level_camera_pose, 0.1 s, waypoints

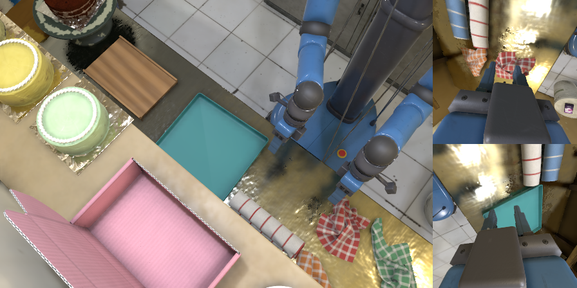R 131 1087 371, -29 91 -30, -62 -42 -66, 40. L 298 1087 212, -28 91 -31, 62 42 66, 40. Base. Camera 2078, -5 94 33, 100 5 0
R533772343471591470438458434040 L575772303472591469562542566040 B500500500

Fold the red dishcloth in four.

R533772343471591469437458434040 L574772303 B500512500
